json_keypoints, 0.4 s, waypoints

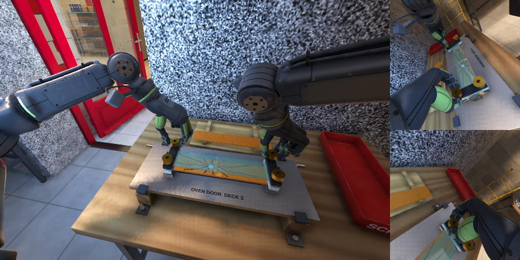R 440 -129 131, 0 1 -100, 41 -91 -1, 18, tips 17 30 124, 24 63 126, 6 63 125, -10 40 64, -21 39 58. L 441 141 130, -1 0 -100, -12 99 1, 19, tips 14 -30 123, 24 -65 125, 6 -64 124, -10 -40 62, -21 -39 56. Base. Camera 108 18 430, 79 15 -60, 18 -98 0
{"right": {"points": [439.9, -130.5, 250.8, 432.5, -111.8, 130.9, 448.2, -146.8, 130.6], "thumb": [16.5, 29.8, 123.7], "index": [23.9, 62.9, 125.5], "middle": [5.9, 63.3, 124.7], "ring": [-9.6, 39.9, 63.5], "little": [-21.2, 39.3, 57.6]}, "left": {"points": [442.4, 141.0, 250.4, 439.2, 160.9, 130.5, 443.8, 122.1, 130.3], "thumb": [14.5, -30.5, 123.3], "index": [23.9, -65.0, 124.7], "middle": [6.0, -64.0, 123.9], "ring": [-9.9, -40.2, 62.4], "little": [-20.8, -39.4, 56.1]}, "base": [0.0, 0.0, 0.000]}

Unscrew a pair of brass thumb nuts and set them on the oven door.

{"right": {"points": [440.0, -131.5, 252.8, 429.6, -126.6, 132.8, 451.3, -135.0, 132.8], "thumb": [18.7, 61.6, 110.0], "index": [21.5, 45.0, 118.6], "middle": [5.9, 47.2, 117.8], "ring": [-9.5, 39.9, 58.9], "little": [-20.4, 39.8, 54.9]}, "left": {"points": [442.1, 139.4, 250.5, 431.9, 146.6, 130.6, 450.1, 132.1, 130.4], "thumb": [19.7, -60.1, 111.5], "index": [21.4, -47.7, 119.5], "middle": [5.5, -49.9, 118.6], "ring": [-9.9, -40.7, 58.1], "little": [-21.0, -39.9, 52.9]}}
